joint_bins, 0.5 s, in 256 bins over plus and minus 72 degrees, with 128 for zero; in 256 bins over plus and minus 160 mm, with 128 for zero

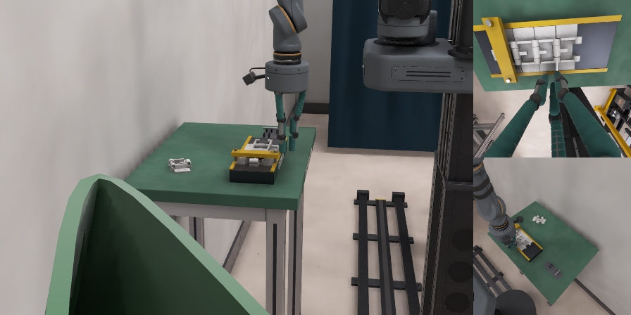R joints -82 85 40 139 66 0 72, 331 145 49, 0 0 -100, 63 -77 0, 16. Torso joints 904. Camera 174 1561 490, 18 -93 -31, -98 -19 -1

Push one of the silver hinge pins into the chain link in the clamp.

141 112 128 129 129 128 129 31 128
